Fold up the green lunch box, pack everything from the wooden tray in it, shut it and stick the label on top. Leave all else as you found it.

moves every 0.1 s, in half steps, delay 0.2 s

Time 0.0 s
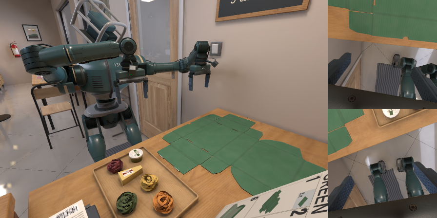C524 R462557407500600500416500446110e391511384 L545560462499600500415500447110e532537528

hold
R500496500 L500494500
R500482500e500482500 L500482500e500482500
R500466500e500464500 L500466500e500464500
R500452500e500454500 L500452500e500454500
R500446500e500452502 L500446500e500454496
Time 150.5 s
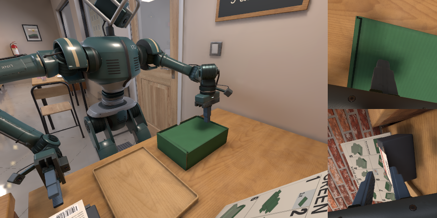C524 R431586313562517423489598514030e345521354 L543582401504600495422500437000e545543477

R513506493
R525510486500500500484e521514484
R530510482e526514482
R528508480
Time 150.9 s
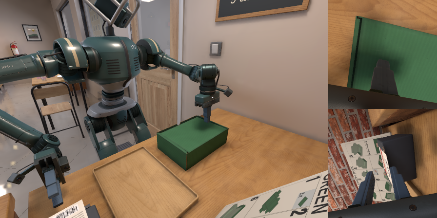C524 R432586312562517423489598514030e346522353 L543582401504600495422500437000e545543477

R522508480
R518504477
R518504475500500500487
R518504477
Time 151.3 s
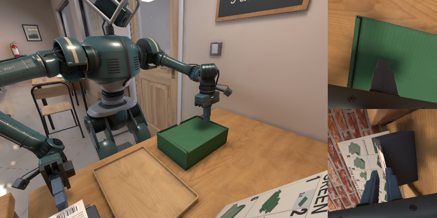C524 R436588310562518423489598514013e350524351 L543581402505600494422500438000e545542477

hold
hold
hold
hold
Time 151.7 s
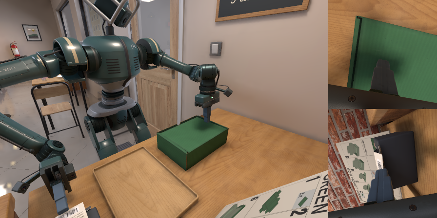C524 R438588307562518423489598514000e351525350 L543582401504600495422500437000e545542477

hold
hold
hold
R498502502
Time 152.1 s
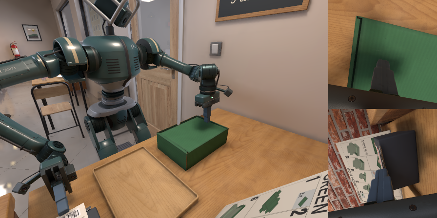C524 R439588307562518423489598513000e352525350 L543582401504600495422500437000e545542477

hold
hold
hold
R493484507
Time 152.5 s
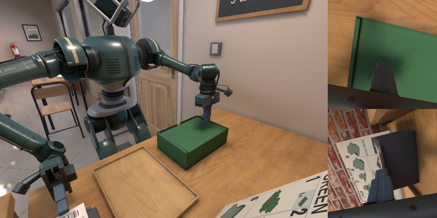C524 R439588307562517423489598513000e352525350 L543582401504600495422500437000e545542477

R489466513
R484454519
R488446519
R502448528
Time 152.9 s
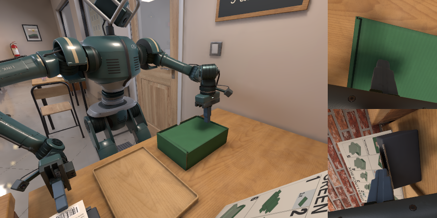C524 R438585308562518423489598514000e349523351 L543582401504600495422500437000e545542477

R517452542
R539468558
R560486569
R572500576
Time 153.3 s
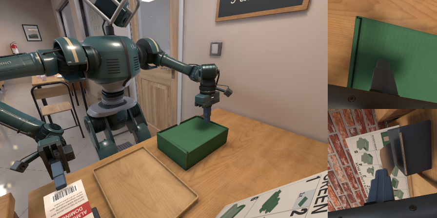C524 R438574314562518424489598514000e344518354 L543582401504600495422500437000e545542477

R574502578e576558458
R574502578
R576500579500500500500
R576500579
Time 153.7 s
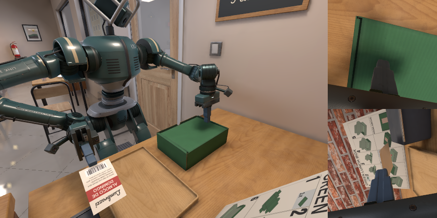C524 R453573332562517423489599513000e360531345 L543582401504600495422500437000e545542477

R574502578e611568487
R574502578e617564498
R574500578e609572515
R574500578e593588538
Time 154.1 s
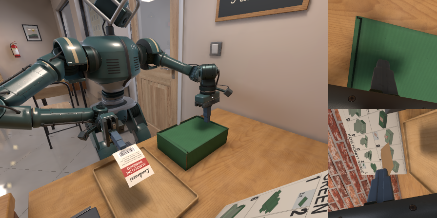C524 R467573347562517423489598513000e377542343 L543582401504600495422500437000e545542477

R574502578502500502500e579596559
R572502578e572594574
R572502578e567588586
R574502578e562580598
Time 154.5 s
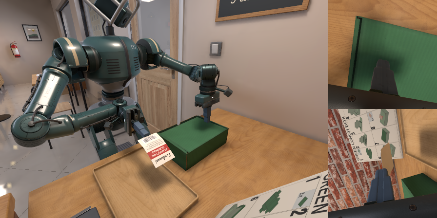C524 R483572364562518423489598514000e398560350 L543582401504600495422500437000e545542477

R574500576e557570605
R576502575e553558613
R578504573e558538603
R580504569
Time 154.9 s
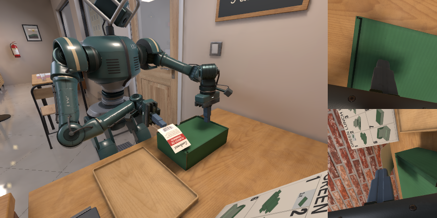C524 R498572380561518423488598514000e412577371 L543582401504600495422500437000e545542477

R579504565
R566504552
R545502536
R523500518
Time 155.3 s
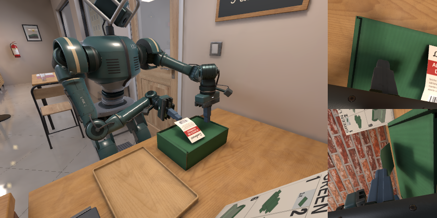C524 R515573395561518423489598514000e426582390 L543582401504600495422500437000e545542477

hold
hold
hold
hold
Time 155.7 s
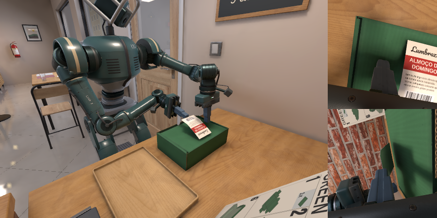C524 R521573400561517423489598513000e431581395 L543582401504600495422500437000e545542477

R502500500
R502500498
R502500498
hold
hold
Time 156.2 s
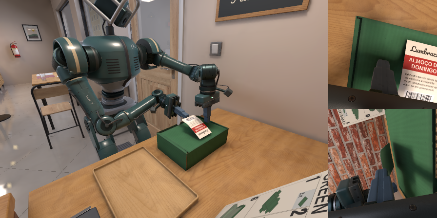C524 R521573400562517423489598513000e431581395 L543582401504600495422500437000e545542477

R493506507e500500498
R489514513 L500500498
R489522513 L499498484502500502500
R491526509 L497498468
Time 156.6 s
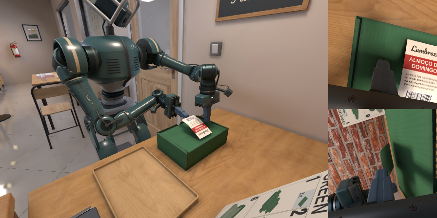C524 R521574400562517423489598513000e431581395 L543582401504600495422500437000e545542477

R494528505 L494498453504500502500
R496530504 L488498449504498502500
R496528506 L476498450
R496524506 L465502457
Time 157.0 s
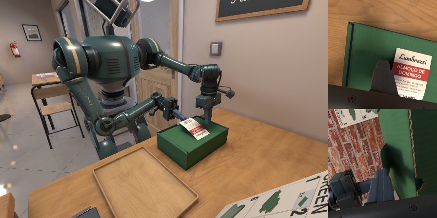C524 R519579403562517423489598513000e429582396 L543581395503600496422500437000e543541470

R498514504 L465510467
L470516475
L483522487
L494526496
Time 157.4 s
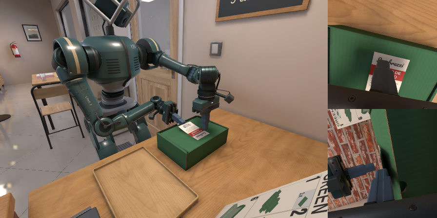C524 R518584403562517423489598513000e427583397 L536582386502600498423500437000e539541460

L498528500e500504502
L500524500
L502512498
hold
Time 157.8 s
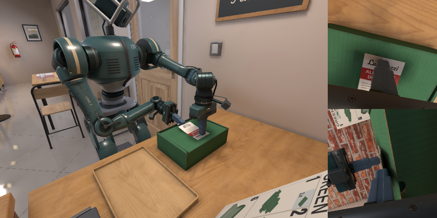C524 R518584404562518423489598514000e427583397 L534587384502600498423500437000e538543459

hold
R500502500500500500514
R500500500500500500508
hold
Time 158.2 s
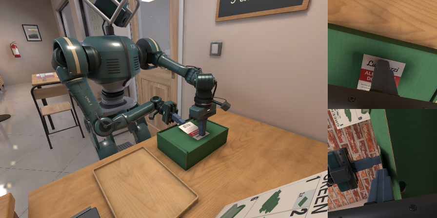C524 R518584403562517423489598513000e427583397 L534588384502600497422500437000e538543459

hold
R492500501
R480500502e491502491
R462498493e478506480 L502508500
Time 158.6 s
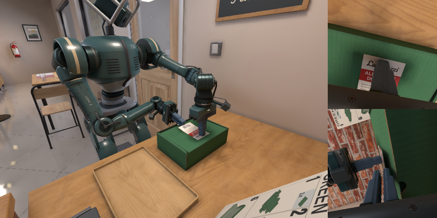C524 R518584403562517423489599513006e427583397 L534588384502600497423500437000e538543459

R448492476e461508467
R443490467e453506462
R453490466e459502464
R472494476
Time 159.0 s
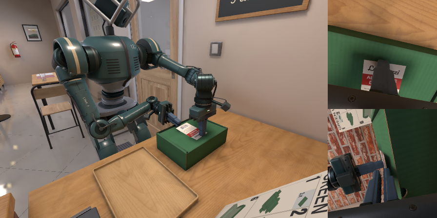C524 R511583401562517423489598514006e422584393 L534588384502600497423500437000e538543459

R489498487
hold
hold
R489492491500500500540 L498498504502500500526
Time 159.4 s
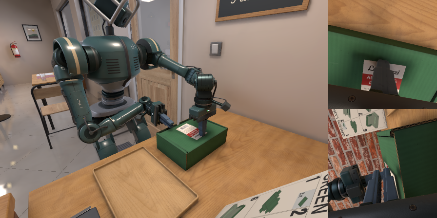C524 R504582396562518424489598514006e416585387 L534588384502600497423500437000e538543459

R476484480500500500540 L495490508
R466478473500500500540 L489488513
R462476471500500500540e457504488 L486494519
R461476469500500500536e453504490 L484500523
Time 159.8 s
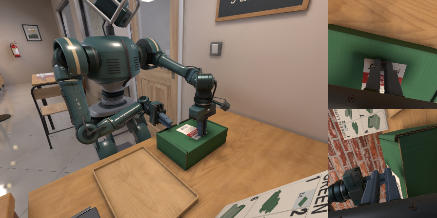C524 R501579393562518424489598514020e412584384 L533587385502600498423500437018e538543460

R459474466 L484502521
R459472466 L489512511
R459474466 L498518504500500500500
R461474469 L498504502
